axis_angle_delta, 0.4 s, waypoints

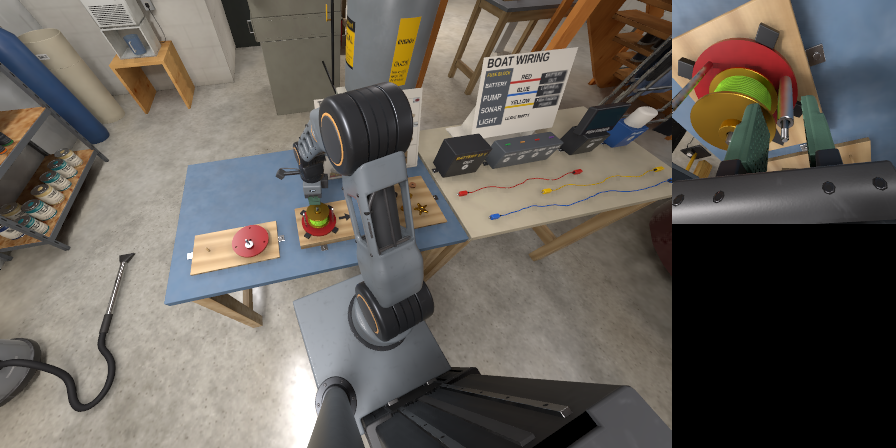R 480 27 935, -1 0 -100, 94 -33 -1, 32. Base. Head -22 58. Camera 5 141 1535, 49 -20 -85, -37 -93 0

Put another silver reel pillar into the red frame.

position: 0.2 -3.2 4.4; rotation: 0.08 -1.00 0.03 0.1
base: 0.0 0.0 0.0
